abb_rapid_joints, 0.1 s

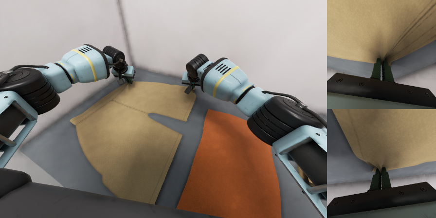R joints 112 4 -77 46 52 -72 49, 762 -77 838, 50 -6 -86, 10 100 -1, 4. L joints 120 28 -94 50 -99 62 -154, 766 302 838, 42 1 -91, -2 100 0, 6. Torso joints 332. Base. Head 8 48. Camera 215 11 1230, 66 9 -74, 14 -99 0
T_ROB_R: MoveAbsJ [112.5,3.6,-77.0,45.5,51.6,-71.6,49.5], vmax, fine, tool0;
T_ROB_R: g_MoveTo 4.3;
T_ROB_L: MoveAbsJ [120.4,28.4,-94.5,50.0,-98.6,62.1,-154.4], vmax, fine, tool0;
T_ROB_L: g_MoveTo 6.3;
Set_torso [331.6];
Set_base [0.0,0.0,0.0];
Set_head [8.1,48.0];

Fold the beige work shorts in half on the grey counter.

T_ROB_R: MoveAbsJ [112.7,4.2,-76.8,47.1,51.7,-72.9,50.1], vmax, fine, tool0;
T_ROB_R: g_MoveTo 0.0;
T_ROB_L: MoveAbsJ [120.5,28.6,-94.5,50.3,-98.5,62.5,-154.3], vmax, fine, tool0;
